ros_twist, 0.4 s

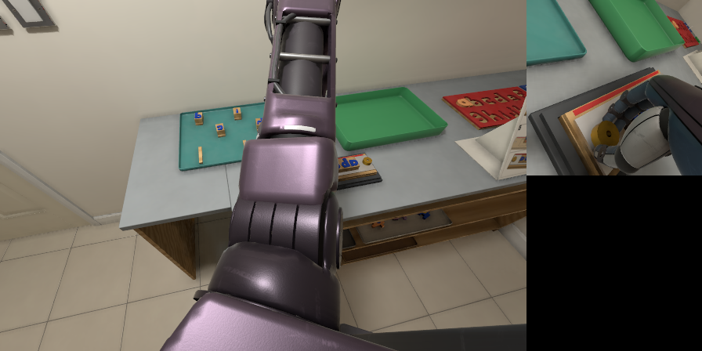R 67 -517 58, 0 0 -100, -61 -79 0, 21, tips 12 21 104, 20 55 106, 5 55 106, -9 36 47, -18 35 43. Base. Head -74 53. Camera 69 -75 593, 16 -58 -80, -96 -27 0

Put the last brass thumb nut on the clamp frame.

twist: {linear: {x: 0.001, y: -0.002, z: -0.003}, angular: {x: 0.00, y: 0.00, z: -0.53}}
gripper: {position: 0.006}
thumb: {thumb_x: 0.000, thumb_y: 0.000, thumb_z: 0.000}
index: {index_x: 0.000, index_y: 0.000, index_z: 0.000}
middle: {middle_x: 0.000, middle_y: 0.000, middle_z: 0.000}
ring: {ring_x: 0.000, ring_y: 0.000, ring_z: 0.000}
little: {little_x: 0.000, little_y: 0.000, little_z: 0.000}
cmd_vel: {linear: {x: 0.000, y: 0.000}, angular: {z: 0.000}}
head: {pan: 0.00, tilt: 0.00}
